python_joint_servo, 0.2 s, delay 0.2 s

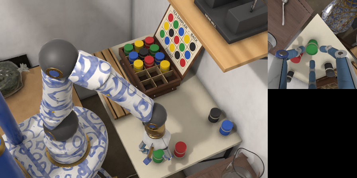R joints 77 3 27 136 5 36 -140, 288 -234 947, 11 -4 -99, 5 100 -3, 49, tips 0 -32 147, 28 16 147, -29 16 147. Torso joints 520. Base. Camera -131 -556 2054, 39 42 -82, 74 -67 1
arm.servo_j([1.337, 0.044, 0.472, 2.372, 0.079, 0.622, -2.451])
arm.gripper.move(0.049)
arm.move_thumb(0.000, -0.032, 0.147)
arm.move_index(0.028, 0.016, 0.147)
arm.move_middle(-0.029, 0.016, 0.147)
torso.move(0.520)
base.move(0.000, 0.000, 0.000)

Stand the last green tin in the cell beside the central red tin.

arm.servo_j([1.325, 0.116, 0.472, 2.389, 0.040, 0.542, -2.423])
arm.gripper.move(0.042)
arm.move_thumb(0.000, -0.028, 0.147)
arm.move_index(0.024, 0.014, 0.147)
arm.move_middle(-0.025, 0.014, 0.147)
